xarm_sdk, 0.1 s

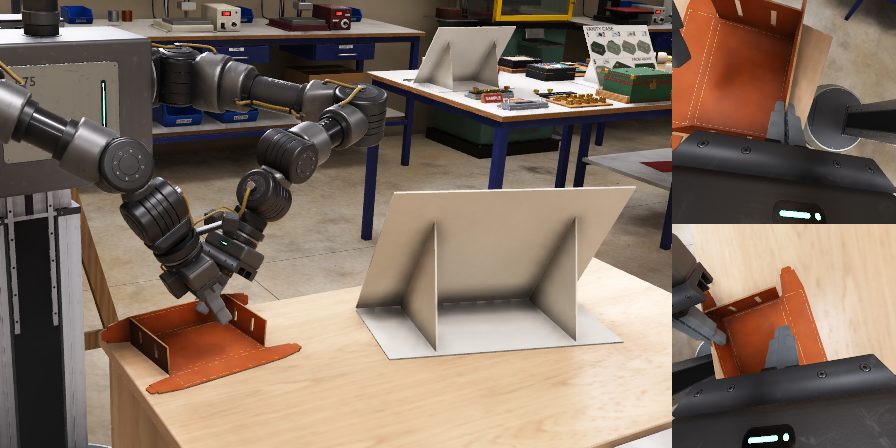R 579 63 922, 7 50 -86, 100 -9 2, 0. L 464 94 887, 2 -57 -82, -100 -2 -1, 2. Base. Camera 1668 -598 1514, -74 59 -32, 61 79 6
right.set_servo_cartesian([578.9, 62.9, 922.5, 178.5, -30.5, 85.4])
right.set_gripper_position(0)
left.set_servo_cartesian([464.3, 94.1, 887.1, -179.3, -35.0, -89.1])
left.set_gripper_position(18)
base.move(0.0, 0.0, 0.0)

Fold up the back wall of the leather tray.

right.set_servo_cartesian([619.9, 78.2, 924.1, 175.3, -30.1, 92.3])
left.set_servo_cartesian([458.2, 88.8, 884.9, -180.2, -35.3, -87.2])
left.set_gripper_position(8)
